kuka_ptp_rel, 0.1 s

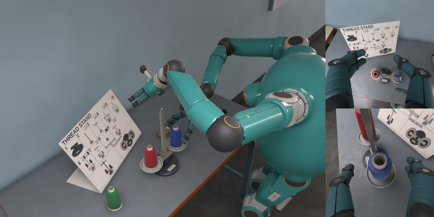R joints 91 28 -90 102 39 -43 150, 455 158 156, 39 58 -71, 84 -55 1, 121, tips 0 -70 147, 12 69 148, -12 69 148. L joints 98 95 -68 117 -97 59 -49, 542 301 434, 70 -14 -70, -19 -98 0, 64, tips 0 41 145, 12 -40 147, -12 -40 147. Torso joints 472. Base. Camera 31 1092 1088, 37 -70 -61, -90 -43 -5

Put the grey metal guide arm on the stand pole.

R: GRIP(126.1)
R: SET_thumb({thumb_x 0.0, thumb_y -1.9, thumb_z -0.5})
